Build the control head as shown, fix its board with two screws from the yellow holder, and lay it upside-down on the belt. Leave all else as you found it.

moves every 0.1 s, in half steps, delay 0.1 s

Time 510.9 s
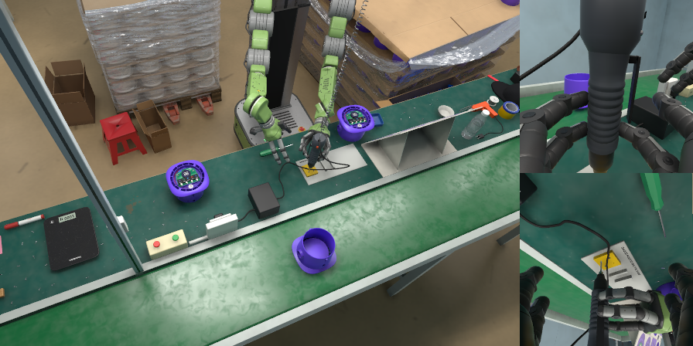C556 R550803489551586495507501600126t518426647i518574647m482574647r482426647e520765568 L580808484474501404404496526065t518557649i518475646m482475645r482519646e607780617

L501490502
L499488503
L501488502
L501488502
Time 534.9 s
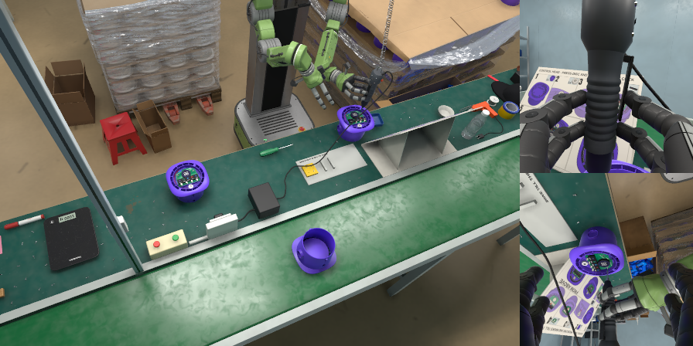C556 R590781546559580508484501599126t518426647i518574647m482574647r482426647e533776599 L639788554569484430428495431036t519525651i518473649m482472646r482516646e614773669

hold
hold
hold
hold
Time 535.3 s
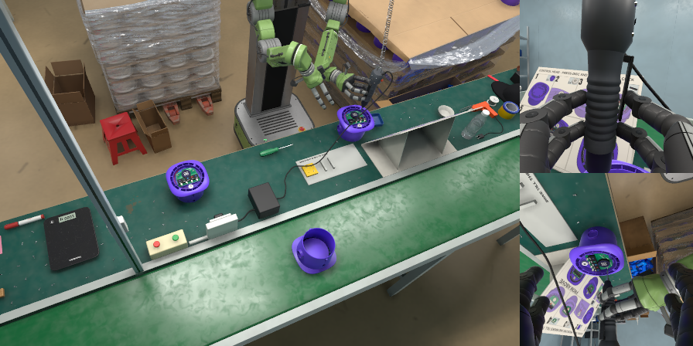C556 R590781546559580508484501599126t518426647i518574647m482574647r482426647e533776599 L639788554569484430428495431036t519525651i518473649m482472646r482516646e614773669

hold
hold
hold
hold
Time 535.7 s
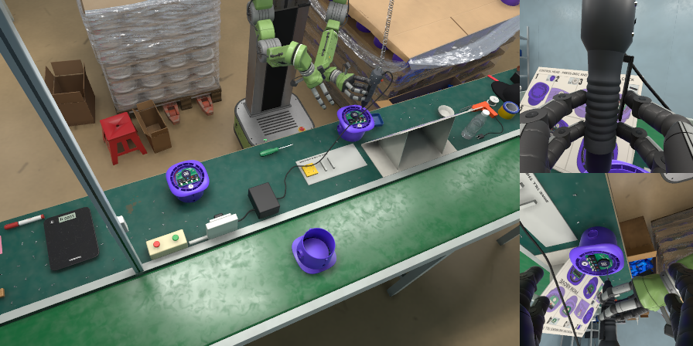C556 R590781546559580508484501599126t518426647i518574647m482574647r482426647e533776599 L639788554569484430428495431036t519525651i518473649m482472646r482516646e614773669

hold
hold
hold
hold
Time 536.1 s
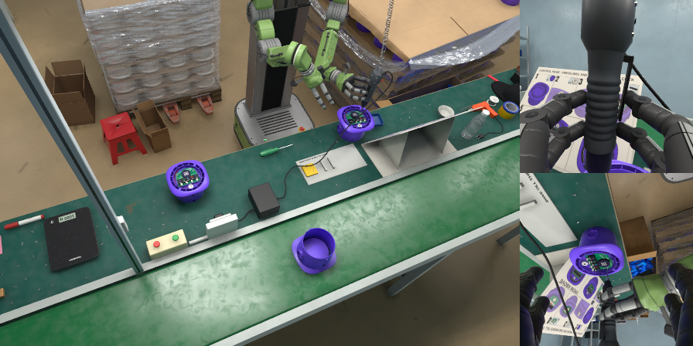C556 R590781546559580508484501599126t518426647i518574647m482574647r482426647e533776599 L639788554569484430428495431036t519525651i518473649m482472646r482516646e614773669

hold
hold
hold
hold
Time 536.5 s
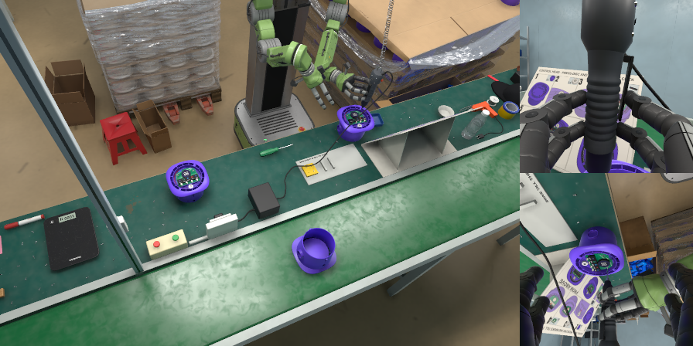C556 R590781546559580508484501599126t518426647i518574647m482574647r482426647e533776599 L639788554569484430428495431036t519525651i518473649m482472646r482516646e614773669

hold
hold
hold
hold
